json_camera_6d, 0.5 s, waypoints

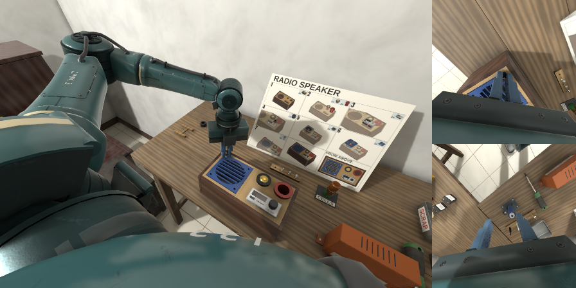R 531 253 109, 0 70 71, -52 -61 60, 49. L 34 30 543, 0 71 71, 99 -9 8, 8. Base. Head 37 45. Camera 1320, 0 -71 -71
{"right": {"position": [0.531, 0.253, 0.109], "rotation": [-0.853, 0.373, -0.364, -0.521, -0.608, 0.599], "gripper": 0.049}, "left": {"position": [0.034, 0.030, 0.543], "rotation": [-0.120, -0.700, 0.704, 0.993, -0.087, 0.082], "gripper": 0.008}, "base": [0.000, 0.000, 0.000], "head": [0.651, 0.786]}

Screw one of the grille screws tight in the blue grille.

{"right": {"position": [0.531, 0.254, 0.110], "rotation": [-0.853, 0.372, -0.365, -0.521, -0.608, 0.599], "gripper": 0.049}, "left": {"position": [0.036, 0.029, 0.543], "rotation": [0.207, -0.694, 0.689, 0.978, 0.146, -0.146], "gripper": 0.023}, "base": [0.000, 0.000, 0.000], "head": [0.650, 0.786]}
